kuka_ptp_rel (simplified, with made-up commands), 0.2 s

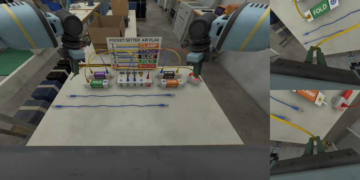R joints 133 37 -113 84 101 -103 4, 529 -315 1016, -20 -32 -93, 63 -77 13, 12. L joints 132 35 -110 79 101 -103 1, 543 306 1019, -21 29 -93, -64 -77 -10, 12. Torso joints 430. Base. Head 0 52. Camera 176 0 1332, 62 0 -79, 0 -100 0

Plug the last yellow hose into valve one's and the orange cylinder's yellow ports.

R: PTP_REL {A1 -0.59, A2 2.32, A3 2.60, A4 -1.94, A5 0.15, A6 5.07, A7 4.65}
R: GRIP(0.0)
L: PTP_REL {A1 -1.74, A2 -2.35, A3 3.76, A4 -5.44, A5 1.37, A6 4.77, A7 4.11}
L: GRIP(0.4)
